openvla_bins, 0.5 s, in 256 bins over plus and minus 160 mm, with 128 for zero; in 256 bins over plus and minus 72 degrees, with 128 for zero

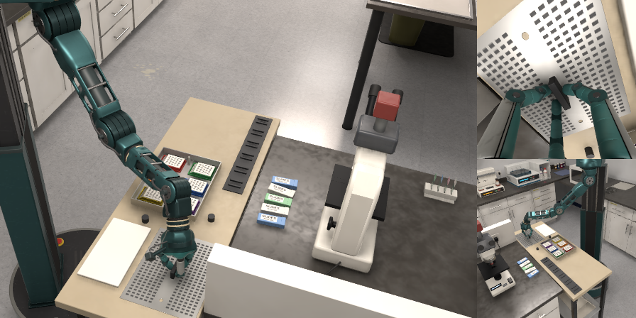R -168 301 1484, -9 74 66, -21 -66 72, 22, tips 0 -18 153, 18 10 153, -17 10 153. Base. Camera 2136, 8 -74 -66

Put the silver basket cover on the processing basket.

128 129 128 128 128 128 0 128 136 128 128 129 128 133 125 127 128 128 128
